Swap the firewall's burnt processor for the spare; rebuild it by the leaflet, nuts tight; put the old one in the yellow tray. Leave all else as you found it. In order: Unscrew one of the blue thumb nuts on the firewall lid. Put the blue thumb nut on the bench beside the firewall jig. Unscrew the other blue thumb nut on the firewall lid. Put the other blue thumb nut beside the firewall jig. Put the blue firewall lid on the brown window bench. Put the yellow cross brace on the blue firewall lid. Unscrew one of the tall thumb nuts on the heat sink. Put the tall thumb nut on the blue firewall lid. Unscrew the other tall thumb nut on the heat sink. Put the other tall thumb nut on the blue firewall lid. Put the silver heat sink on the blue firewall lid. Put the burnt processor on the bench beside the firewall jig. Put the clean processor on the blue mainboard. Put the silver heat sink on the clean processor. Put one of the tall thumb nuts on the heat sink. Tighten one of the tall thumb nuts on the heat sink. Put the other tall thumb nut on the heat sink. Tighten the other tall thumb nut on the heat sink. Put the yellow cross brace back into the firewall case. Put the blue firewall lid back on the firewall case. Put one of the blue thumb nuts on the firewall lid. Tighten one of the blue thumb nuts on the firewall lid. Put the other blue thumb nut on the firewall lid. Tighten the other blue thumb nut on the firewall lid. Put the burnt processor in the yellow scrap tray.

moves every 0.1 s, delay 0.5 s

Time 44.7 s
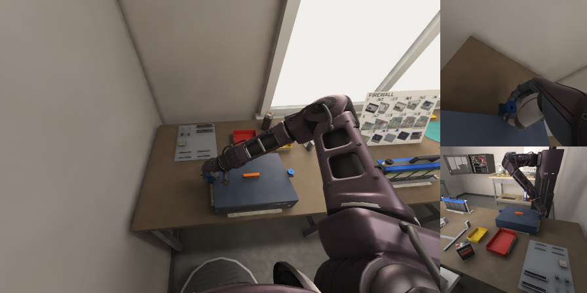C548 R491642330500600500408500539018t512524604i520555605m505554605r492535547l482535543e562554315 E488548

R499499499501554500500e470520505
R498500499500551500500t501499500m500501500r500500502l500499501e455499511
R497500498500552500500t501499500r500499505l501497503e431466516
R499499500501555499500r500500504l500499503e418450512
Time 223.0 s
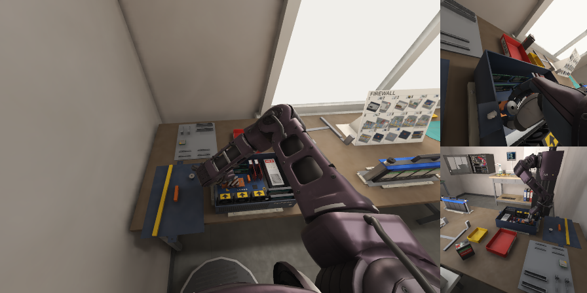C548 R505651333500600500575500566028t512519605i520560605m506560605r491534555l482533549e536561318 E488548

Rt500506500i500495500m500495500
Rt500505500i500495500m500495500
Rt500502500i500498500m500499500
Rt501508498i499497499m499497498r500500499
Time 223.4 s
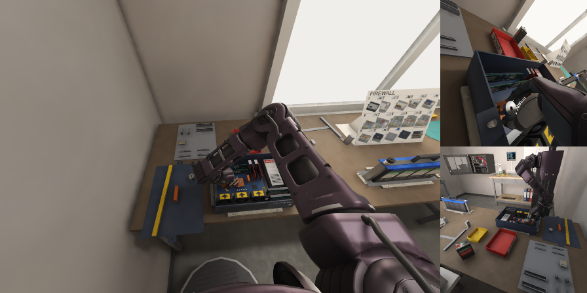C548 R505651333500600500578500563027t512519605i520559605m506559605r491534555l482533550e535561318 E488548

R500500499500499500500t501514496i499495498m499494497r500500497l501500498
R500500500500485500500t502517495i499493498m499492497
R500499500500466499500t502516495e508489501
R500499499500455500500i499493498m500494498r500500498l501500498e520490501
R499500499499451500500t501516495r500500498e539502499
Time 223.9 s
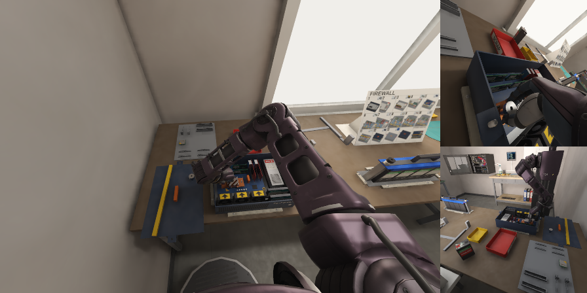C548 R505651333500600500577500563020t512522605i520555606m505555606r491534555l482533550e535561318 E488548

R499500499500452500500r500500498l500500498e555512495
R499499499500452501500e560517489
R499499499500451501500t500515495r500500498l500500498e559516484
R499500499500451500500e554514481
